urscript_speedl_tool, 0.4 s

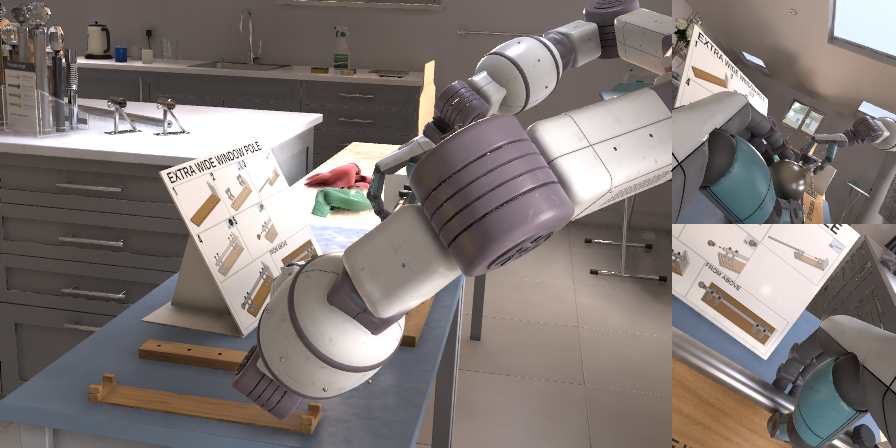R 138 421 1686, 0 100 0, -97 0 23, 22, tips 22 37 153, 34 79 154, 9 79 154. L 25 429 1226, 66 16 73, 59 49 -65, 41, tips 20 -25 153, 33 -87 155, 8 -86 154. Base. Camera 533, 1 26 97, 100 -3 0

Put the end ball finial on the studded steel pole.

speedl(in_tool([0.000, 0.000, 0.000, 0.00, 0.00, 0.00]), a=5) # right
rq_move(239) # right
set_thumb([0.000, 0.000, 0.000]) # right
set_index([0.000, 0.000, 0.000]) # right
set_middle([0.000, 0.000, 0.000]) # right
speedl(in_tool([0.000, -0.010, 0.014, 0.02, 0.00, -0.02]), a=5) # left
rq_move(198) # left
set_thumb([0.000, 0.000, 0.000]) # left
set_index([0.000, 0.000, 0.000]) # left
set_middle([0.000, 0.000, 0.000]) # left
set_base([0.000, 0.000, 0.000])
